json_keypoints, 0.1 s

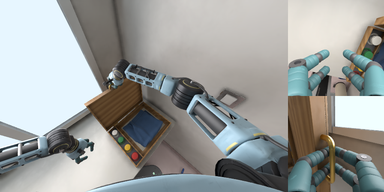R 639 128 415, 48 40 -78, 60 50 62, 0, tips 19 -10 130, 19 0 127, -19 -1 127, -19 -11 131. L 280 298 242, 0 -1 -100, 82 -58 0, 25, tips 19 21 131, 19 -20 131, -19 -20 131, -19 20 131. Base. Head -8 50. Camera 133 -7 856, 63 -9 -77, -14 -99 0
{"right": {"points": [581.6, 80.0, 509.1, 633.4, 122.6, 409.2, 645.4, 132.6, 421.6], "thumb": [18.6, -9.6, 130.2], "index": [18.6, -0.4, 127.0], "middle": [-18.6, -1.2, 126.9], "ring": [-18.6, -10.5, 130.5]}, "left": {"points": [280.2, 298.2, 361.5, 298.4, 284.7, 241.6, 262.0, 310.3, 241.5], "thumb": [18.9, 20.5, 131.2], "index": [18.6, -20.2, 131.2], "middle": [-18.6, -20.4, 131.4], "ring": [-18.6, 20.4, 131.0]}, "base": [0.0, 0.0, 0.000], "head": [-0.139, 0.873]}

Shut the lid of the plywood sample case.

{"right": {"points": [556.8, 58.5, 516.1, 607.4, 100.5, 415.3, 619.6, 110.6, 427.6], "thumb": [18.6, 11.6, 118.1], "index": [18.6, -24.3, 109.1], "middle": [-18.6, -24.8, 109.1], "ring": [-18.6, 21.8, 109.2]}, "left": {"points": [279.4, 298.0, 361.7, 297.8, 284.5, 241.8, 261.2, 310.3, 241.7], "thumb": [18.8, 21.3, 131.0], "index": [18.6, -19.9, 130.7], "middle": [-18.6, -19.7, 131.2], "ring": [-18.6, 20.3, 131.1]}, "base": [-0.1, 0.1, 0.000], "head": [-0.136, 0.873]}
